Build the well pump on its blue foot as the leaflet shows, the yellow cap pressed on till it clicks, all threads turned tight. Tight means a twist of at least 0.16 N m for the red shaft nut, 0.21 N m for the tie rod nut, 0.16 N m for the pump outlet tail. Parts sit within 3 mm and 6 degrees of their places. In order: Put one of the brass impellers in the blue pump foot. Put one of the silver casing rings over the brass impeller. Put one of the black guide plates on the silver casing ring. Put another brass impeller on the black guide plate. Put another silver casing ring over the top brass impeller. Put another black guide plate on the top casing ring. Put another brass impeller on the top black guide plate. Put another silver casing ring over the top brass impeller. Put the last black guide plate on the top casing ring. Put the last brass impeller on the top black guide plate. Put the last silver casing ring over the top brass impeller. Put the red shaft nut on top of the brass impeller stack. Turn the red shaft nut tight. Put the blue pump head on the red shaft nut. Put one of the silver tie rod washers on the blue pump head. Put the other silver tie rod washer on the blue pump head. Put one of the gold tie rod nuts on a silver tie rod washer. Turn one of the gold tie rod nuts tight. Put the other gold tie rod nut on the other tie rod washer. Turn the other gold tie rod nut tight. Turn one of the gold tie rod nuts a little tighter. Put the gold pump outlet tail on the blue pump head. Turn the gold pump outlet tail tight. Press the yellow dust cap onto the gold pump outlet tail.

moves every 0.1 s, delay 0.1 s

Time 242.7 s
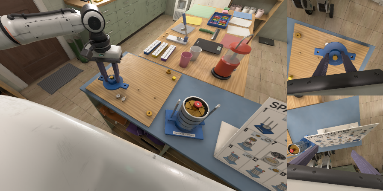C554 R620542259500600500561500421128e626509192 L466601345500600500401499511045e396535314 E523554

L541473478499491500500e528489518
L540472479500491500500e530486517
L540471478500492500500e533485516
L540472477500492500500e536486515
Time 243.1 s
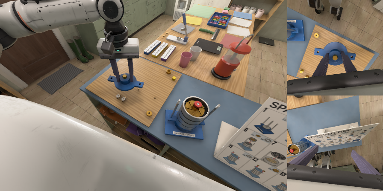C555 R620543259500600500561500421128e626509192 L483589335500600500400500497045e408530321 E523554

L542474478500491499500e538486513
L542478477500491499500e538485510
L543480477500491499500e542485508
L544483476500492500500e545487506
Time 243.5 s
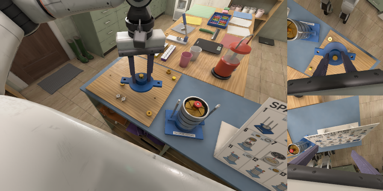C555 R620543259500600500561500421128e626509192 L501580325500600500401500484045e425524327 E523554

L545487475500492500500e547488503
L545490476500491499500e545490500
L542494477500492499500e543491497
L537496480500493500500e539492495
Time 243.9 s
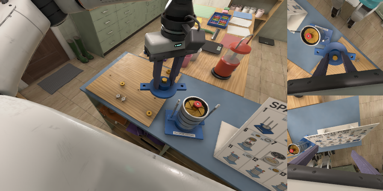C554 R620543259500600500561500421128e625509192 L521575314500600500404500471045e445519328 E523554

L526497486500495500500
L516498491500497499500
L507499496
hold
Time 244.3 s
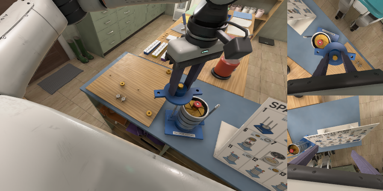C554 R620543259500600500561500421128e625509192 L531575308500600500407500464045e458517326 E523554

hold
hold
B500500495
B500500481
B500500463
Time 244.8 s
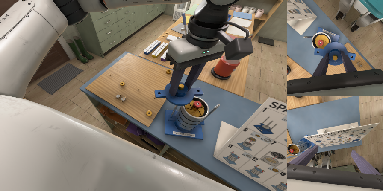C555 R620543259500600500561500421128e626509192 L531575308500600500406500465045e459517326 E523554

R501500498 B500500449
L502497498 B500500444
R500500498 L501497499 B500500449
B500500462
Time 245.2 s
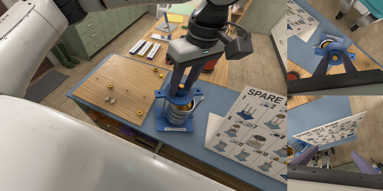C554 R620543258500600500561500421128e625509192 L531575308500600500406500465045e459517326 E523554

R499499501 B500500480
L498498501
R499500502
hold
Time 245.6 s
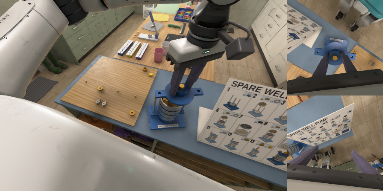C554 R620543259500600500561500421128e625509192 L531575308500600500406500465045e459517326 E523554

hold
hold
hold
hold
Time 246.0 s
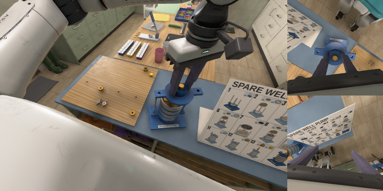C554 R620543259500600500561500421128e626509192 L531575308500600500406500465045e459517326 E523554

L498500505500501500500
L496503510
L496507510
L498508506
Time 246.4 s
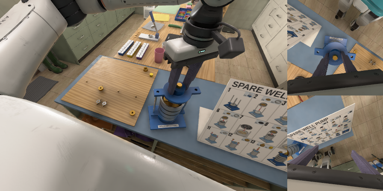C554 R620543259500600500561500421128e626509192 L530577311500600500406500466045e457518326 E523554

L500505502
hold
hold
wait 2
L500497499500501500500
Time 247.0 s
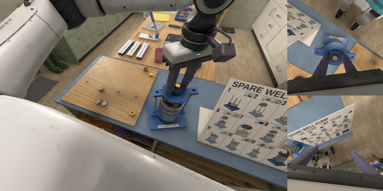C554 R620543259500600500561500421128e626509192 L530579312500600500406500465045e457520327 E523554

L500498499
L500500500
L500502500
L500503500
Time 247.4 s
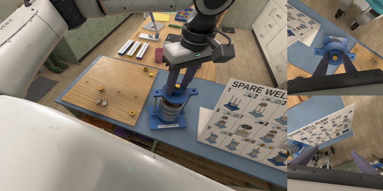C554 R620543259500600500561500421128e626509192 L530580312500600500406500466045e457520327 E523554

L500503500
L500503500
L499504499
L499504499
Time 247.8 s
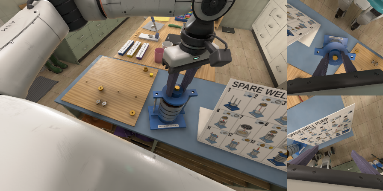C554 R620543259500600500561500421128e626509192 L530582312500600500406500466045e457521327 E523554

L500503500
L500503500
L500503500
L500503500
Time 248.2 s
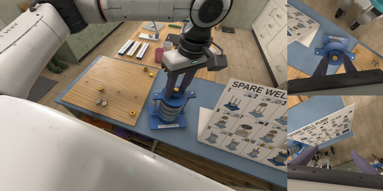C554 R620543259500600500561500421128e626509192 L530585312500600500406500466045e457523327 E523554

L500503500
L500504499
L500503499
L500501500
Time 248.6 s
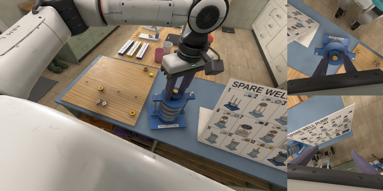C554 R620543259500600500561500421128e626509192 L530587312500600500406500466045e457524328 E523554

hold
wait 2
L500501499500500500515
hold
hold
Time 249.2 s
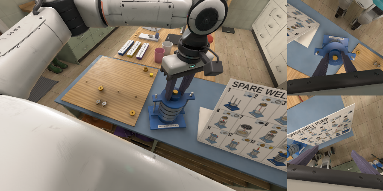C554 R620543259500600500561500421128e626509192 L530588312500600500406500466045e457525328 E523554

hold
hold
hold
L499497501
L500491501
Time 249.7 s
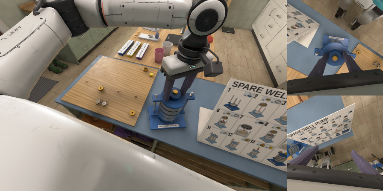C554 R620543259500600500561500421128e626509192 L530588312500600500406500466060e457525328 E523554

L500482500
L499474500e500483497
L495474504e495485498
L485487510500503500500e485494501
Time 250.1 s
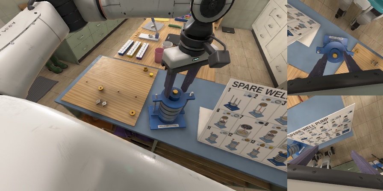C554 R620543259500600500561500421128e626509192 L530581312500600500406500466060e456520327 E523554

L473502516500507500467
L462512520500509500500
L455517521500511500500
L451520518500512500500
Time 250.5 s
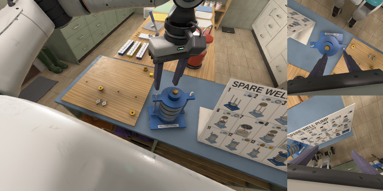C554 R620543259500600500561500421128e626509192 L519579318500600500403501474052e445521328 E523554

L450523513500512501500
L451525508500512501500e452514491
L451526504500512501500e450510486
L451527501500512501500
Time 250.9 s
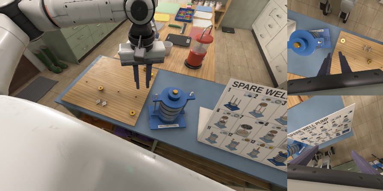C554 R620543259500600500561500421128e626509192 L498590325501600500400501493027e422529327 E523554

L451527500500512500500
L451526501500511500500
L450527501500511501500
L451526503500512501500
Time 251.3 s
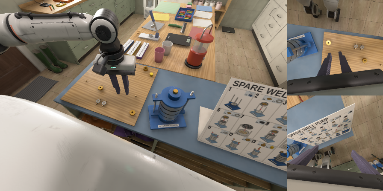C554 R620542259500600500561500421128e626509192 L476600325501600500401501511027e400533317 E523554

L452525505500512501500
L454523506500511500500e469499467
L461519506500509500500e477498472
L473513505500506501500
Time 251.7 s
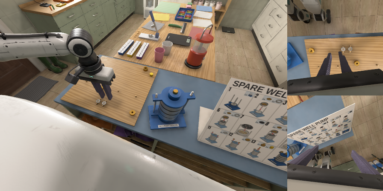C554 R620542259500600500561500421128e626509192 L455612328501600500404501528027e384536303 E523554

L485508503500504501500
L494503502
hold
hold
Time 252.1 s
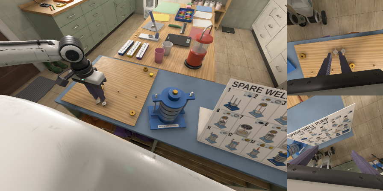C554 R620543259500600500561500421128e626509192 L447617329500600500406500534027e380537297 E523554

L501505501
L501511502
L501520503
L502526504
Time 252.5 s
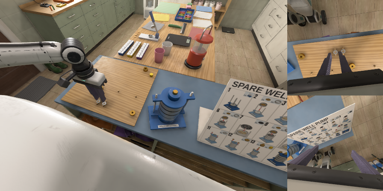C554 R620543259500600500561500421128e626509192 L447619330500600500406500534027e380537298 E523554

L501524504
L501519502
L500514501
L500509500
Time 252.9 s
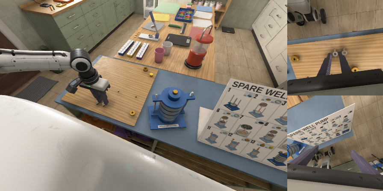C554 R620543259500600500561500421128e626509192 L447629331500600500406500534027e382540301 E523554

L500504500
hold
hold
L500500500500500500485
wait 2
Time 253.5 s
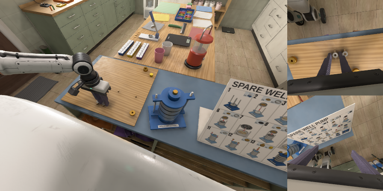C554 R620543259500600500561500421128e626509192 L447632331500600500406500534027e383540301 E523554

hold
hold
hold
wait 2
L500494500
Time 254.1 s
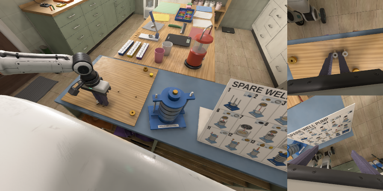C554 R620543259500600500561500421128e626509192 L447632331500600500406500534021e383540301 E523554

L501486500
L502475500
L506467501
L519468502
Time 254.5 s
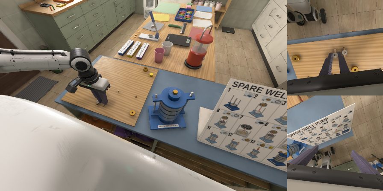C554 R620543259500600500561500421128e626509192 L448625331500600500406500534021e382539300 E523554

L533474504
L542478506e530497532
L547480506e534494533
L548479505
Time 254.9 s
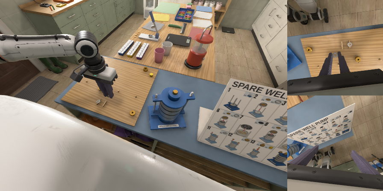C554 R620543259500600500561500421128e626509192 L460613332500600500406500534021e390538309 E523554

L547478504
L547477504
L546476503
L546474502
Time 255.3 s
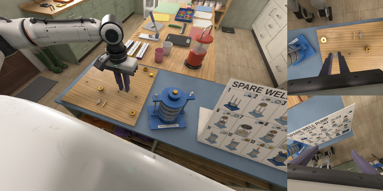C554 R620543259500600500561500421128e626509192 L481604334500600500406500534021e408535321 E523554

L545473502e543486515
L545473500e541483511
L545474497
L545477492
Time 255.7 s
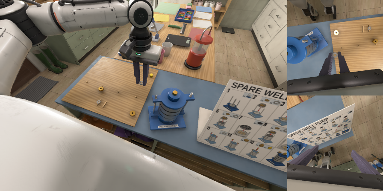C554 R620543259500600500561500421128e626510192 L501592334500600500406500534021e427530328 E523554

L546478488
L546483482
L545487477e543488496
L543491473
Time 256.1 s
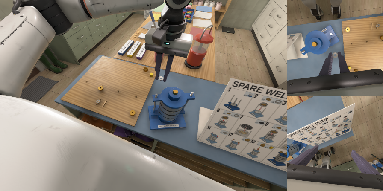C554 R620542259500600500561500421128e626509192 L521582329499600500406499534021e447524329 E523554

L541494470
L537497469
L531499472
L522500479
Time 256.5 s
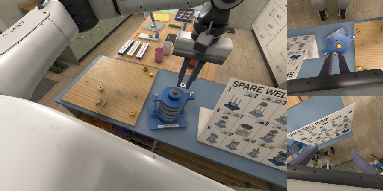C554 R620542259500600500561500421128e625509192 L539579316499600500406499534021e466521325 E523554

L513500487
L506500494
hold
hold
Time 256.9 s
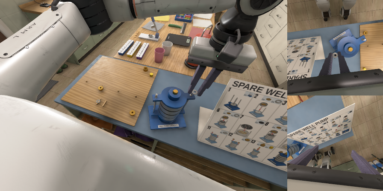C554 R620542259500600500561500421128e626509192 L546579309500600500406500534021e473521322 E523554

hold
L501502506
L503504511
L503508510
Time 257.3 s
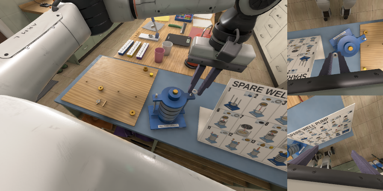C554 R620542259500600500561500421128e626509192 L546580311500600500406500534021e473521322 E523554

L501509505
L500506502
Le500497500
hold
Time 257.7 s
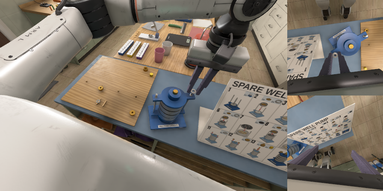C554 R620542259500600500561500421128e626509192 L547583313500600500406500534021e473523323 E523554

hold
hold
L500501500
L501502500
L501504500
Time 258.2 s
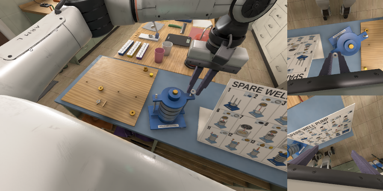C554 R620543259500600500561500421128e626509192 L547583313500600500406500534021e473523322 E523554

L500505500
L500505500
L500507500
L500506500
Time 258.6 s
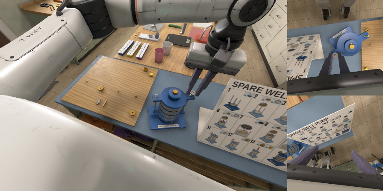C554 R620543259500600500561500421128e626509192 L547585313500600500406500534021e473524323 E523554

L500506500
L500505500
L500505500
L500505500
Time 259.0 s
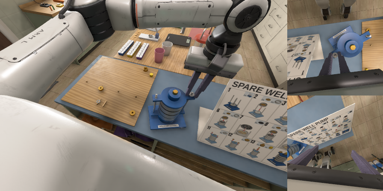C554 R620543259500600500561500421128e626509192 L547587313500600500406500534021e473525323 E523554

hold
hold
L500501500500500500515
hold
hold
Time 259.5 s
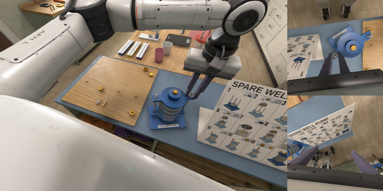C554 R620543259500600500561500421128e626509192 L547589313500600500406500534021e473526323 E523554

hold
hold
hold
hold
L499496500
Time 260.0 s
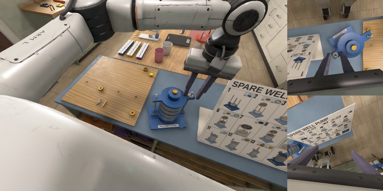C554 R620543259500600500561500421128e626509192 L547589313500600500406500534036e473526323 E523554

L499490500
L500479500
L500471501
L494475504
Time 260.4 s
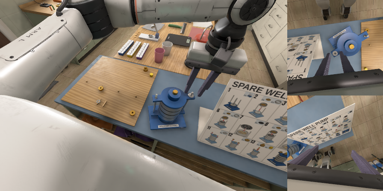C554 R620543259500600500561500421128e626509192 L547582313500600500406500534036e473524323 E523554

L486487508500500500497
L475499515e473499509
L465508520e465502511
L458513521
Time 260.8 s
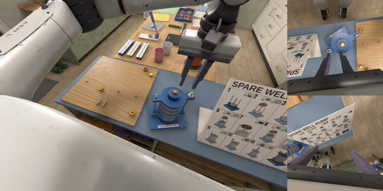C554 R620543259500600500561500421128e626509192 L539578318500600500406500534033e467521325 E523554

L454516520
L452517518
L452518515
L452520511e453509499
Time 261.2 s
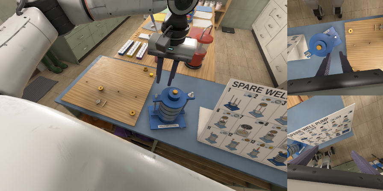C554 R620543259500600500561500421128e626509192 L519585326501600500406501534033e446525329 E523554

L452521508
L452522504
L453523502
L452523502
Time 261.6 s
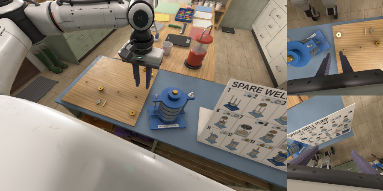C554 R620543259500600500561500421128e626509192 L498595330501600500406501534033e425530327 E523554

L452523503
L452522504
L452522505
L452521507e460503473
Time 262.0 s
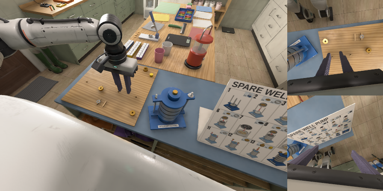C554 R620543259500600500561500421128e626509192 L477605332501600500406500534033e405535320 E523554

L452521508e465502472
L455519508e470502473
L458518508
L468513507
